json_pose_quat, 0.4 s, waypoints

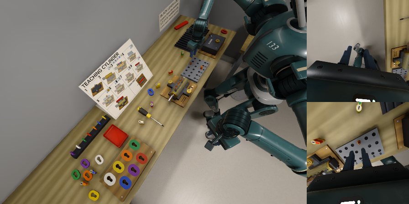R 385 -174 119, 0 0 -100, -71 -71 0, 21. L 351 421 216, 0 0 -100, 50 -86 0, 36. Base. Camera 556 572 823, 9 -46 -88, -100 -7 -7
{"right": {"position": [0.385, -0.174, 0.119], "rotation": [0.000, 0.924, -0.382, 0.001], "gripper": 0.021}, "left": {"position": [0.351, 0.421, 0.216], "rotation": [0.001, -0.965, -0.261, 0.001], "gripper": 0.036}, "base": [0.000, 0.000, 0.000]}

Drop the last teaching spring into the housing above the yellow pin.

{"right": {"position": [0.382, -0.180, 0.036], "rotation": [0.001, 0.922, -0.386, 0.000]}}
